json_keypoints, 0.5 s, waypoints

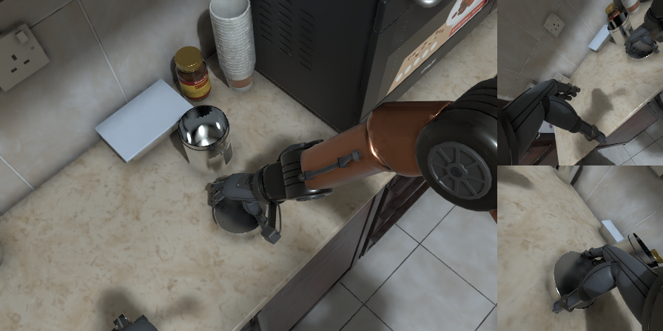R 616 -89 16, -1 14 -99, 95 30 4, 81, tips 13 -14 102, 18 91 103, 3 91 104, -11 87 102. L 462 147 235, 0 0 -100, -100 0 0, 81, tips 13 10 103, 18 -89 104, 3 -89 105, -11 -90 102. Camera 302 100 825, 40 -29 -87, -69 -72 -8
{"right": {"points": [616.4, -105.3, 134.6, 567.6, -103.6, 14.0, 663.6, -73.5, 17.6], "thumb": [12.9, -14.0, 101.7], "index": [17.8, 90.9, 103.4], "middle": [3.1, 90.9, 104.0], "ring": [-11.0, 87.2, 102.0]}, "left": {"points": [461.8, 146.7, 354.7, 411.4, 146.7, 234.7, 512.0, 146.7, 234.6], "thumb": [12.6, 10.3, 103.3], "index": [17.8, -89.0, 104.3], "middle": [3.4, -89.5, 105.3], "ring": [-10.6, -90.1, 102.1]}}

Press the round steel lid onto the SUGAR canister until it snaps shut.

{"right": {"points": [616.0, -104.8, 162.0, 569.3, -100.3, 41.4, 663.5, -76.3, 45.0], "thumb": [12.7, 0.7, 105.0], "index": [17.0, 80.8, 106.2], "middle": [3.1, 87.1, 104.9], "ring": [-10.7, 84.2, 102.9]}, "left": {"points": [462.0, 146.6, 354.5, 411.7, 146.7, 234.5, 512.3, 146.6, 234.5]}}
